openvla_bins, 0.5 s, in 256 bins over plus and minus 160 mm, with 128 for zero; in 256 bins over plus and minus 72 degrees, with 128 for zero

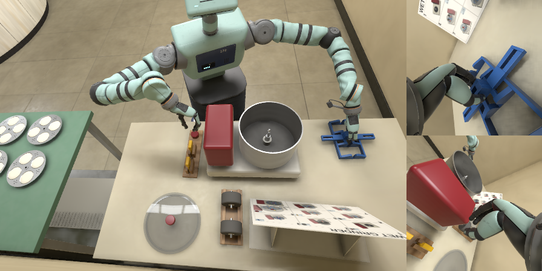R -48 -32 831, 8 71 70, 97 11 -22, 19, tips 13 24 104, 18 56 105, 3 56 105. L 654 -3 1003, 39 49 78, 3 -85 52, 22, tips 13 -20 104, 18 -54 105, 4 -55 105. Base. Camera 985, -13 -52 -84

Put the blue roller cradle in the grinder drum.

128 128 128 128 128 128 60 128 128 128 128 128 128 128 128 128 122 116 104 129 131 133 19 128 122 125 128 133 126 128 131 127 128 128 128
